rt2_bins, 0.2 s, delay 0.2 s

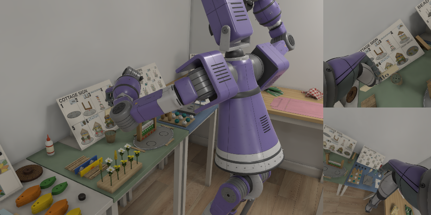R 301 -383 588, 0 0 -100, 100 0 0, 96, tips 15 -12 123, 21 106 124, 4 106 125, -13 107 122. L 573 195 248, 11 3 -99, -96 -25 -12, 2, tips 14 -37 124, 21 -54 125, 4 -54 125, -10 -40 66. Base. Camera -567 930 799, 67 -63 -39, -68 -73 0

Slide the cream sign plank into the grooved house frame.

0 128 128 128 128 128 128 0 128 128 128 128 128 128 128 128 128 128 128 128 126 90 127 128 128 127 255 128 128 128 128 128 128 128 128 128 128 128 128 128 128 128
